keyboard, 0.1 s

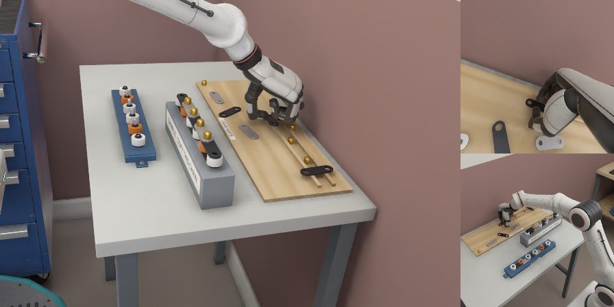R 144 530 1068, 0 98 18, 100 -2 9, 6, tips 24 47 155, 25 87 157, 9 62 105, -14 57 94, -31 55 85. Base. Camera 1392, 4 51 86, 100 -8 0

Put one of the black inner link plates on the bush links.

> x2
